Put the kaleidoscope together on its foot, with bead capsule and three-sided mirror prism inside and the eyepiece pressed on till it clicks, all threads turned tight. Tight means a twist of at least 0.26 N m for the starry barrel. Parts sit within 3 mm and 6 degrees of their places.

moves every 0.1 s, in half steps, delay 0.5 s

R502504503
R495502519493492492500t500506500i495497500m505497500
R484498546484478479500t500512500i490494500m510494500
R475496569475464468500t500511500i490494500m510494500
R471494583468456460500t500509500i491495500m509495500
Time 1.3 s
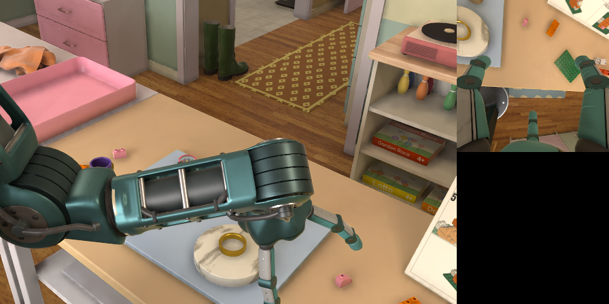C534 R529634381539591515551492415148t500416653i573542653m427542653e453593364

R469494587467450459500t500506500i491495500m509495500
R469494584467448461500t500505500i491495500m509495500
R474496579469448465500t500505500i491495500m509495500
R475496578469446465500t500507500i491495500m509495500
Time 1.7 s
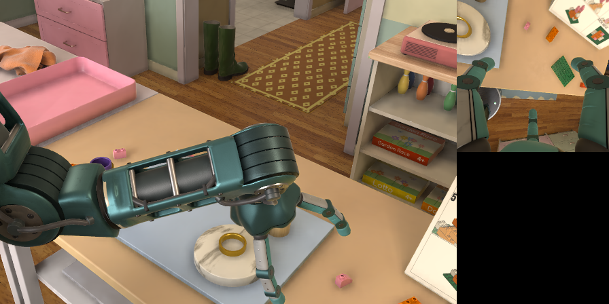C534 R527633389549586512561476425131t500426653i564537653m436537653e447596368

R474496577470446467500t500508500i490495500m510495500
R473496575468444468500t500508500i490494500m510494500
R475496574466444469500t500508500i490494500m510494500
R478496570467444470500t500508500i491495500m509495500
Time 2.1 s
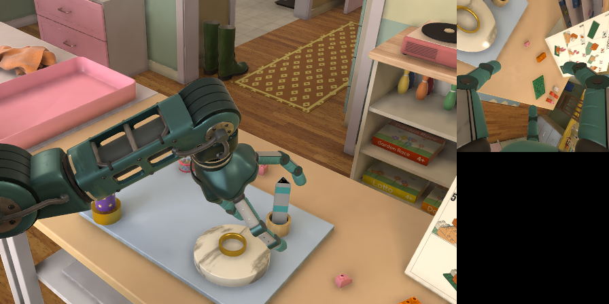C534 R521631404566574514571445456113t500433653i555532653m445532653e438598372

R479498569468444472500t500508500i496497500m504497500
R479498569468444472500t500508500i497498500m503498500
R479496569465442471500
R478496567464444472500t500508499i486492497m514492497
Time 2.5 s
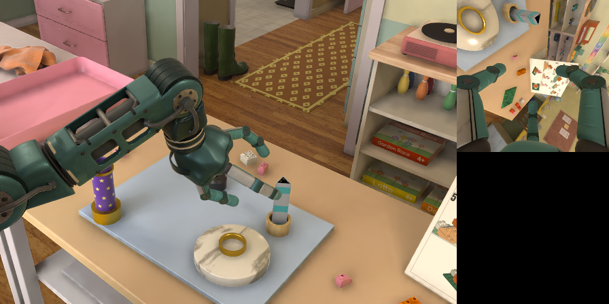C534 R515628423575559529560420507087t500443653i543525653m457525653e431599376

R481496568465444474500t500502500i499499500m501499500
R481496568465444474500t500506499i495497499m505497499
R481496568463444475500t500502500i506503501m494503501
R480496566462444473500
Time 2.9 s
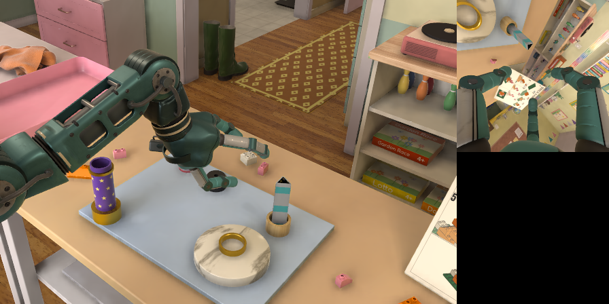C534 R509626437571553547530417547073t500453653i538522653m462522653e429599379

R483494567462446473500
R483496567462446473500
R481496568460446474500
R481496568459448473500
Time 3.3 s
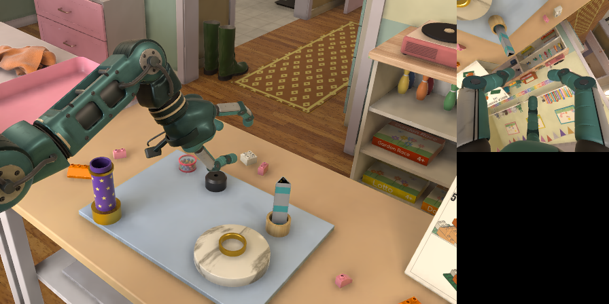C534 R505625450560554559494429571061t500457652i532519652m468519652e430598383

R481496568461448472500
R480496566460448470500
R482496565458450471500
R481496568457452469500
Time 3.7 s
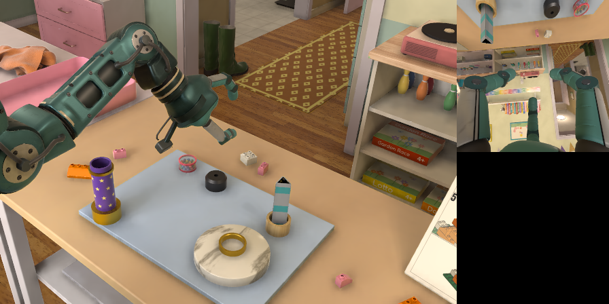C534 R499622466544563564447461575067t500458652i536521653m464521653e432596392

R480496571459452468500
R480498571458452466500
R482498570459454464500
R480498571459454464500
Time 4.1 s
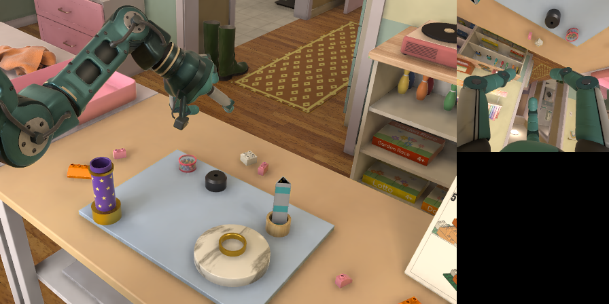C534 R495621479535573558416497555067t500458652i536521653m464521653e433592401

R480498571459456464500
R481498573459456461500
R480502571464460461500
R482504565467464461500
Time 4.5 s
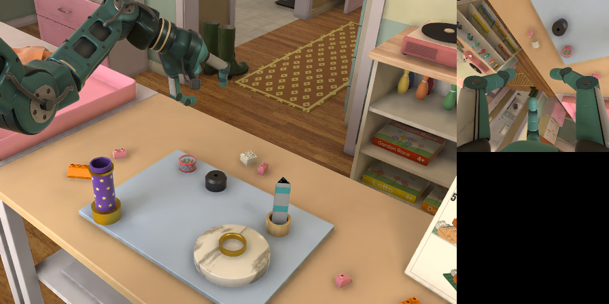C534 R490619491535581548407528522067t500458652i536521653m464521653e432587409

R488510548475474473500
R497514527489488488500
hold
hold
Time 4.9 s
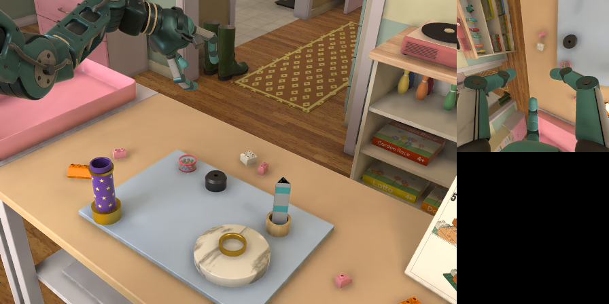C534 R485617506547581535421556475067t500458652i536521653m464521653e430578422

hold
hold
R502514512
R503518514
